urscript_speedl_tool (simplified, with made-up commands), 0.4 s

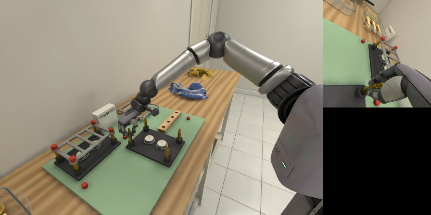R -139 413 482, 1 100 -3, -95 0 -31, 5, tips 12 29 105, 21 45 106, 4 48 105, -9 36 47. Base. Camera 497, -1 51 86, 100 2 0

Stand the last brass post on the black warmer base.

speedl(in_tool([-0.001, 0.001, 0.026, 0.00, 0.00, 0.00]), a=5)
rq_move(255)
set_thumb([0.002, 0.002, -0.002])
set_index([-0.001, -0.003, -0.003])
set_middle([0.000, 0.000, 0.000])
set_ring([0.000, 0.000, 0.000])
set_base([0.000, 0.000, 0.000])
